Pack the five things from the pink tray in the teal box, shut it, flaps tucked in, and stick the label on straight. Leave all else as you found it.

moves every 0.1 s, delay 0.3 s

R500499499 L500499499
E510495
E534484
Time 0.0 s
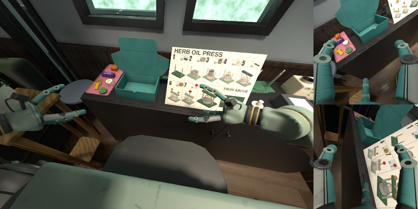C551 R547586320429542556562499579142t500418647i571541647m429541647e637589243 L415581314550545574586481453142t500582647i571459647m429459647e389620249 E508551

E560472
E573466
E563470
hold
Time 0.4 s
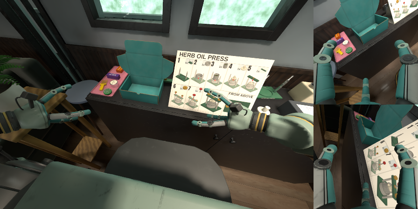C549 R553587316433542561568499574142t500418647i571541647m429541647e637589232 L421581320556545570582481447142t500582647i571459647m429459647e391620256 E513549

hold
hold
hold
hold
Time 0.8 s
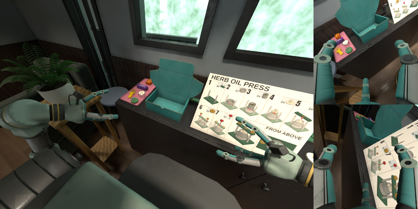C543 R572589299450542576583499555142t500418647i571541647m429541647e633591197 L445583335571545554567481428142t500582647i571459647m429459647e400623281 E527543

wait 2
R500497499 L500497499
R500492499e500494501 L500492499e500494500
R500484499e500486500 L500484499e500486500
R499475499e500477501 L499476499e500477501
R499469499e501472502 L499469499e498471504
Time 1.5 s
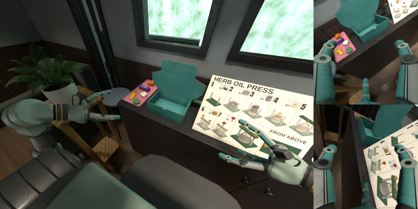C542 R573589298451542576584499554142t500418647i571541647m429541647e633591196 L446583336571545553566481427142t500582647i571459647m429459647e400623282 E527542

R499468499e501471502 L499467499e498470504
R500469499e501471502 L500468499e498470503
R500471499e500473501 L500471499e500472500
R500471499e500473501 L500471499e500472500
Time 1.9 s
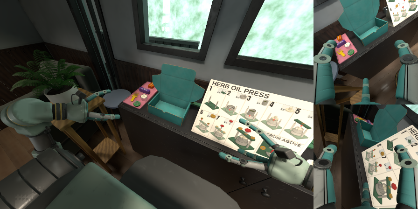C542 R573588298451542577584499554142t500418647i571541647m429541647e633592196 L446582336571545553566481427142t500582647i571459647m429459647e400623283 E527542

R500472499e500473500 L500472499e501473499
R500472499e500473500 L500472499e501473499
R500474499e499474499 L500474499e502475498
R499479499e498477498 L499479499e504478494
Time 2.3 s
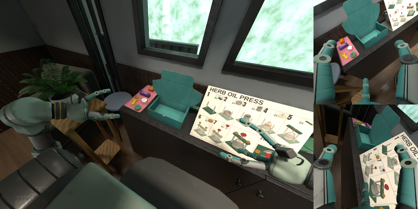C542 R573587298451542576584499554142t500418647i571541647m429541647e633592197 L446582336571545553566481427142t500582647i571459647m429459647e399622283 E527542

R499487499 L499487499
hold
hold
L500498499
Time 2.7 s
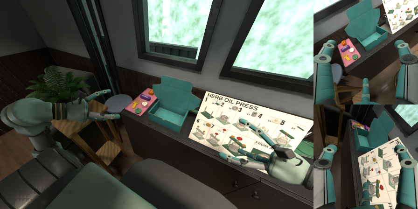C542 R573588298451542576584499554142t500418647i571541647m429541647e633591196 L446582336571545553566481427142t500582647i571459647m429459647e400622283 E527542

R500497499
hold
hold
hold
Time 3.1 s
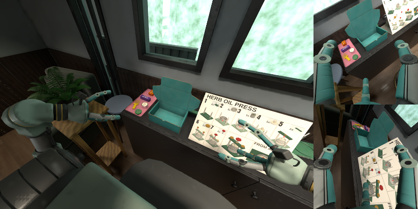C542 R573589298451542576584499554142t500418647i571541647m429541647e633592196 L446584336572545553566481427142t500582647i571459647m429459647e401623282 E527542

R498498499
R496497499500499502500
R493495498500498504500e500500502
R491493497500497506500e501498501
R488490497500496507500e502497503
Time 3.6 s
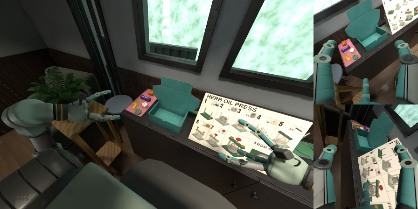C542 R573589298451542576584499554142t500418647i571541647m429541647e633591196 L446583336571545553566481427142t500582647i571459647m429459647e400623282 E527542

R485488496500495509500e502498503
R482486496500495511500e502498504
R480484495500494513500e502498504
R479481494500494515500e502497505
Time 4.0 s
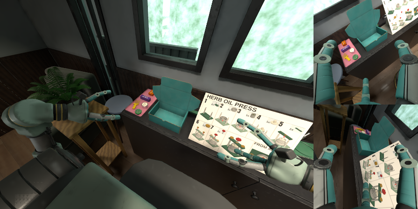C542 R570587297446539575582505557142t500418647i571541647m429541647e633591196 L446583336571545553566481427142t500582647i571459647m429459647e400623282 E527542

R478478494500493517500e502497506
R478474493499493519500e502497507
R478471493498493521500e502496508
R480469493497493523500e502496508
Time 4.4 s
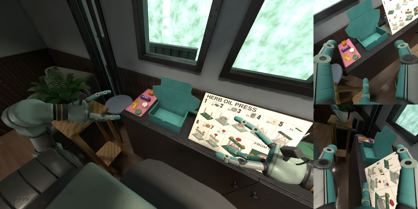C542 R563582296436530571577517562142t500418647i571541647m429541647e633590198 L446584336571545553566481427142t500582647i571459647m429459647e400623282 E527542

R481467494497494525500e502496508
R484464495496494526500e503496508
R487463497495495528500e503495509
R492461499493496529500e503494510
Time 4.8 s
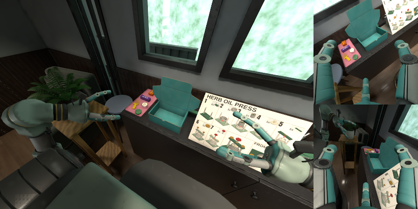C542 R556572293425515565565536567142t500418647i571541647m429541647e634589200 L446584336571545553566481427142t500582647i571459647m429459647e400623282 E527542

R496462502491497530500e503494510
R500462505490498531500e503494510
R504464508488500531500e503494510
R509467512486501532500e503494510
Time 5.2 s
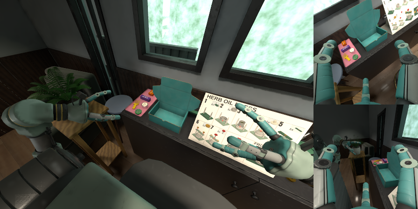C542 R551559293420494560546558567142t500418647i571541647m429541647e635587202 L446584336571545553566481427142t500582647i571459647m429459647e400623282 E527542

R513471516484503532500
R517476520482504532500
R521481523481506531500
R523486526479507530500e503491511
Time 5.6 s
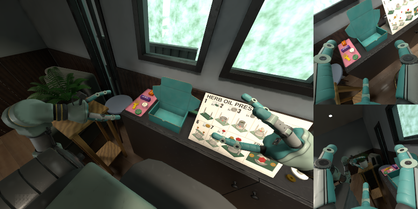C542 R553547296426475562521579557142t500418647i571541647m429541647e637584205 L446584336571545553566481427142t500582647i571459647m429459647e401623282 E527542

R525492529478508529500
R526498531476509528500
R527504531475510527500
R527509530474512525500e504487513
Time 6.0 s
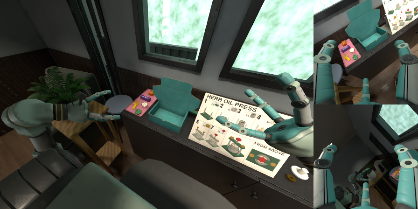C542 R561541304441466573493593537142t500418647i571541647m429541647e638581209 L446583336571545553566481427142t500582647i571459647m429459647e400623282 E527542

R526513528473512523500
R525518526473513521500
R523521522472513520500
R521524518472514517500
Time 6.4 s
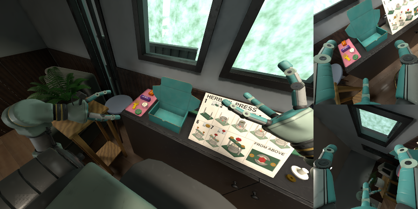C542 R570543316459474588467593513142t500418647i571541647m429541647e639577213 L446584336571545553566481427142t500582647i571459647m429459647e400623282 E527542

R519526514472514515500
R518527509473514512500
R516528504473513510500
R515528499474513507500
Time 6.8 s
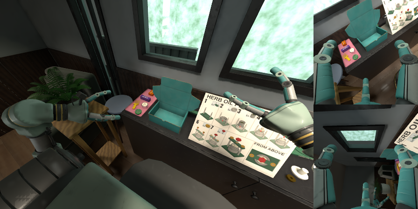C542 R578551324477496597447584491142t500418647i571541647m429541647e640572218 L446584336571545553566481427142t500582647i571459647m429459647e400623282 E527542

R513527494475512505500
R512526490476512503500
R511524487476511501500
R511521484477510500500e499482512
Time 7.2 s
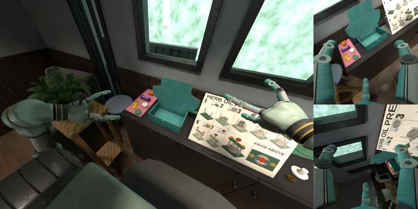C542 R584561325490524597435572476142t500418647i571541647m429541647e641565223 L446584336571545553566481427142t500582647i571459647m429459647e401623281 E527542

R511518482479509499500
R510516481481509498500
R509513481482508496500
R509510481484507496500e498483508
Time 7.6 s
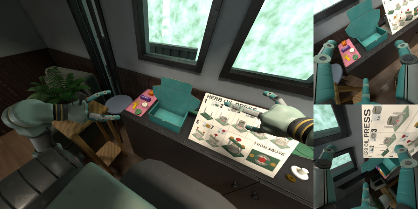C542 R588570321501548588430563466142t500418647i571541647m429541647e641558226 L446584336571545553566481427142t500582647i571459647m429459647e401623281 E527542

R509508481485506496500e498487507
R508506482487505496500
R507504483488504496500
R506502485490504496500
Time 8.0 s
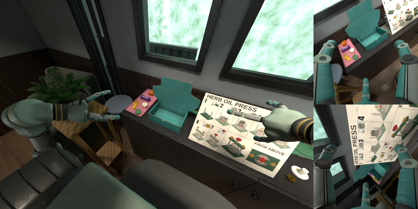C542 R592575315511564576429559460142t500418647i571541647m429541647e640552229 L446583336571545553566481427142t500582647i571459647m429459647e400623282 E527542

R506501487492503496500e498490504
R504501489493502497500e498493504
R504500491495502497500e499496503
R503500493496501498500e499497502
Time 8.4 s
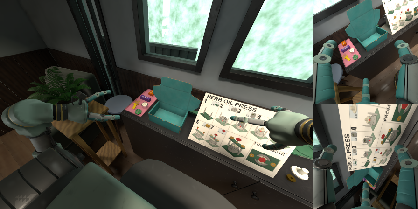C542 R594577310517573566430556456142t500418647i571541647m429541647e640548230 L446584336571545553566481427142t500582647i571459647m429459647e400623282 E527542

R502499495e499500502
Re500500500
hold
hold
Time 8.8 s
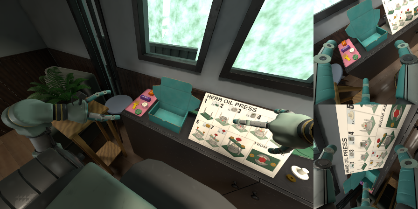C542 R596578307521576561431556454142t500418647i571541647m429541647e640546231 L446583336571545553566481427142t500582647i571459647m429459647e400623282 E527542

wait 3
R500498498
hold
hold
R499498498
hold
hold
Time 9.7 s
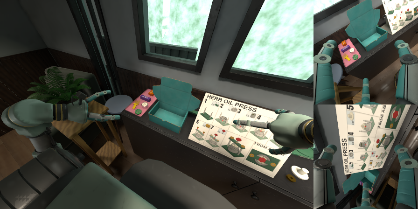C542 R596578306521577561431556454142t500418647i571541647m429541647e640545230 L446584336572545553566481427142t500582647i571459647m429459647e400623282 E527542

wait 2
L501498499
L503497499501502499500
L506496499502504499500e500499502
L510495500502506498500e500499503
L514493500503508498500e499498504
L517491500503510496500e500498506
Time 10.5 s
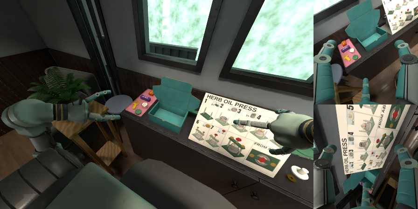C542 R596577306521577561431556454142t500418647i571541647m429541647e640545231 L447583336572545553566481427142t500582647i571459647m429459647e401623282 E527542

L521489500504512495500e500497508
L525487499504513493500e500497509
L528485498504515492500e500497510
L531482496504516490500e501496511
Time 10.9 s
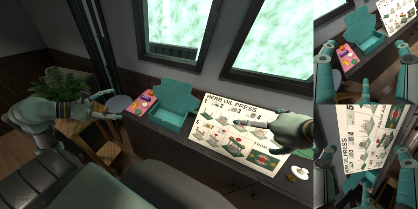C542 R596578306521577561431556454142t500418647i571541647m429541647e640545231 L451582336577542548559482421142t500582647i571459647m429459647e400622283 E527542

L533479495503518487500e501496512
L534476494502519485500e501495512
L534473493500519482500e501495512
L534470492499519480500e501494513
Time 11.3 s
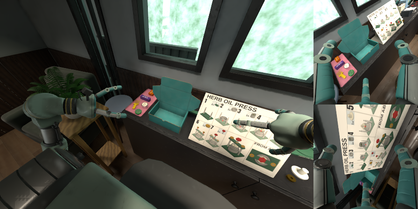C542 R596577306521577561431556454142t500418647i571541647m429541647e640545230 L460577335587533536544481412142t500582647i571459647m429459647e400621286 E527542

L533468492496518478500e501495514
L531466493492518476500e501494514
L528464497489516475500e501494514
L525463502485515474500e501493514
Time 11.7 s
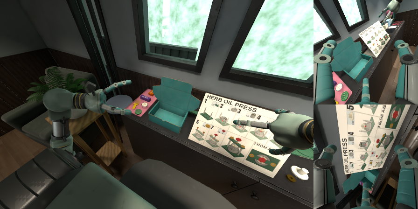C542 R596578306521577561431556454142t500418647i571541647m429541647e640545230 L472568333597516516519476405142t500582647i571459647m429459647e400619290 E527542

L522465508480513474500e501493514
L519468517476510474500e501493514
L518473526471507475500e501493513
L517480536468504477500e502493514
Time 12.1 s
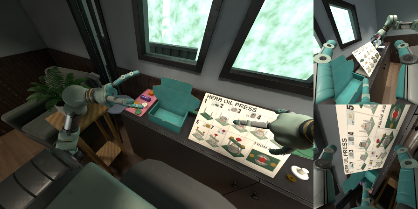C542 R596577306521577561431556454142t500418647i571541647m429541647e640545230 L482556331599489496492464407142t500582647i571459647m429459647e400617295 E527542

L518489545465502480500e503493514
L520498552464499482500e505494515
L523504553464496485500e507493517
L527506549466495489500e508490521
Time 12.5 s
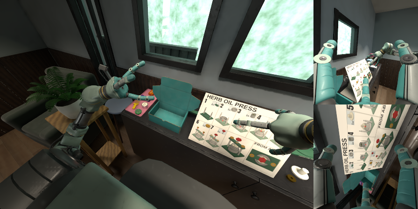C542 R596577306521577561431556454142t500418647i571541647m429541647e639545230 L488546339591459494470443424142t500582647i571459647m429459647e400614299 E527542

L530502541468496494500e506484526
L531498532470498498500e503475531
L530497525470499502500
L528501520470500506500
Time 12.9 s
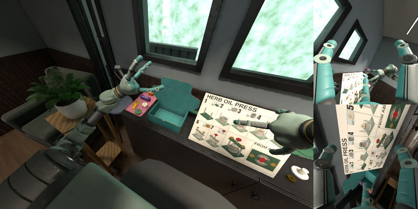C542 R596577306521577561431556454142t500418647i571541647m429541647e639545230 L495546357582445516458424450142t500582647i571459647m429459647e402612305 E527542

L525508517471499509500e494460528
L520517515472497513500e492459524
L514526513473495516500e490460519
L508533511475493519500e490460516
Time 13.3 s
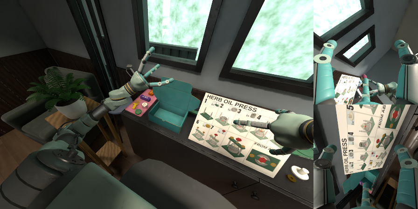C542 R596577306521577561431556454142t500418647i571541647m429541647e639545230 L505546368581454535459411479142t500582647i571459647m429459647e402602314 E527542

L501537509477491521500e490461513
L494539507480490523500
L486539505484489523500
L480538503487489524500
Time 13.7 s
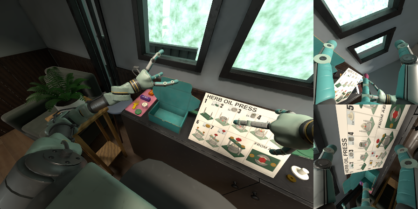C542 R596577306521577561431556454142t500418647i571541647m429541647e639545230 L511555373585480549473404507142t500582647i571459647m429459647e399590321 E527542

L476536502488490523500
L473533501490490522500e491473501
L471530499491491521500
L470527498492491520500
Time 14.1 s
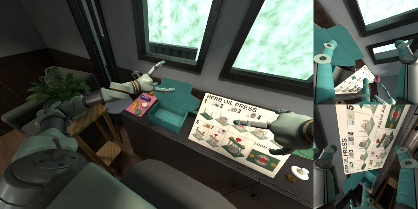C542 R596578306521577561431556454142t500418647i571541647m429541647e639545230 L508569376579513560496403525142t500582647i571459647m429459647e395578323 E527542

L471524497493492518500
L472520496494493516500e494485498
L474517496495494514500e495486498
L477513496496495512500
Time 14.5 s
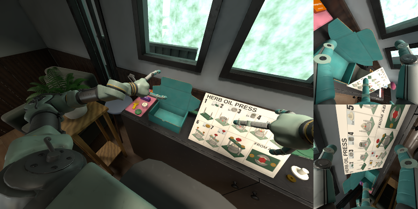C542 R596578306521577561431556454142t500418647i571541647m429541647e639545230 L498581377566537565516408536142t500582647i571459647m429459647e392570323 E527542

L481511496496496510500
L485507496497497508500
L490505497498498505500
hold
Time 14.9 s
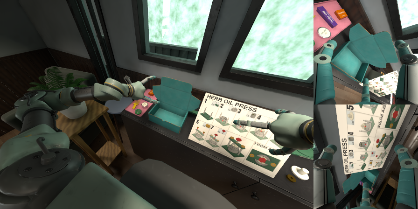C542 R596577306521577561431556454142t500418647i571541647m429541647e639545230 L489588376554552567528414543142t500582647i571459647m429459647e389565322 E527542

hold
L499499498
hold
hold
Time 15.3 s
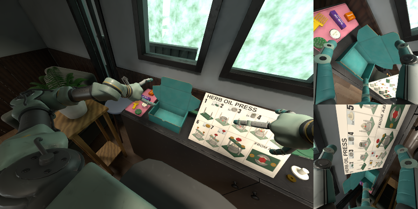C542 R596577306521577561431556454142t500418647i571541647m429541647e640545230 L485590375548557567533418547142t500582647i571459647m429459647e389564321 E527542

hold
hold
hold
L500498499
L500497498
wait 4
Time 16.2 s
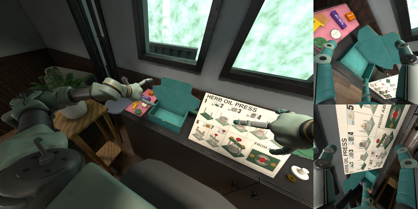C542 R596577306521577561431556454142t500418647i571541647m429541647e639545230 L485590375548557567533418547142t500582647i571459647m429459647e388564321 E527542

B503501505
B512503518
B524507537
B534511552
B539513559
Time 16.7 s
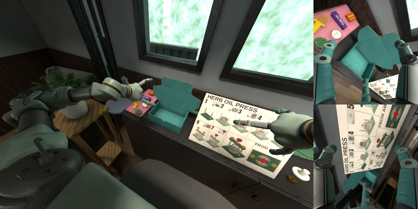C542 R596577306521576561431556454142t500418647i571541647m429541647e639545230 L485590375548557567533418546142t500582647i571459647m429459647e389564322 E527542

B539513558
R498498499 B533511550
B522507536
B510503517
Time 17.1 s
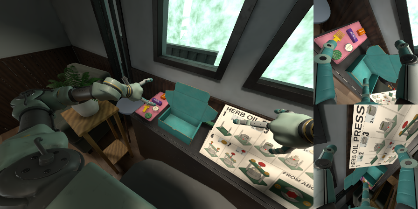C542 R596578307521577561431555454142t500418647i571541647m429541647e638545225 L485590375548557567533418547142t500582647i571459647m429459647e390564321 E527542

hold
hold
hold
hold
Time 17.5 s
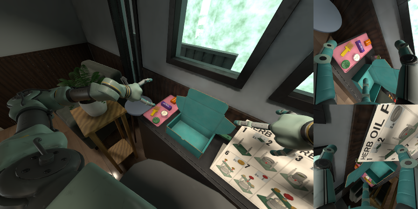C543 R596577304521577560431556454142t500418647i571541647m429541647e640544228 L485590373548557567533418547142t500582647i571459647m429459647e388563318 E527542

hold
hold
hold
hold
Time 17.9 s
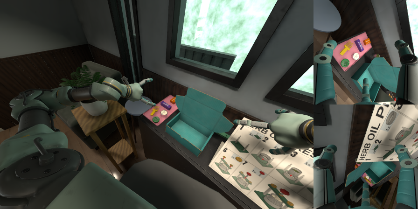C542 R596577306521577561431556454142t500418647i571541647m429541647e639545231 L485590375548557567533418547142t500582647i571459647m429459647e388564321 E527542

hold
hold
hold
hold
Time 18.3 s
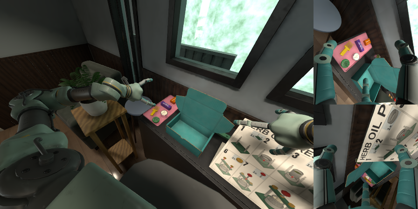C542 R596577306521577561431556454142t500418647i571541647m429541647e640545230 L485590375548557567533418547142t500582647i571459647m429459647e388564321 E527542

Rt500503500i497498500m503498500 L498476502496500500500t500497500i497502500m503502500
Rt500512500i490494500m510494500 L497452504492500499500t500488500i490506500m510506500
Ri490494500m510494500 L496433506488500499500t500488500i490506500m510506500
Rt500510499i491495499m509495499 L497428505486500499500t500490500i490505500m509505500
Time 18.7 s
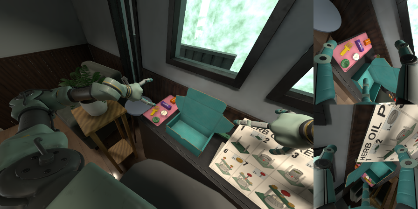C542 R596577306521577561431556454142t500418647i571541647m429541647e639545230 L485590375548557567533418547142t500582647i571459647m429459647e388564321 E527542

Rt500507500i491495500m509495500 L497426506486500499500t500493500i491505500m509505500
Rt500506500i490495500m510495500 L498426506486500499500t500495500i490506500m510506500
Rt500505500i490494500m510494500 L501427508487500499500t500495500i491506500m509505500
Rt500506500i490494500m510494500 L506430512489501499500t500494500i491506500m509505500
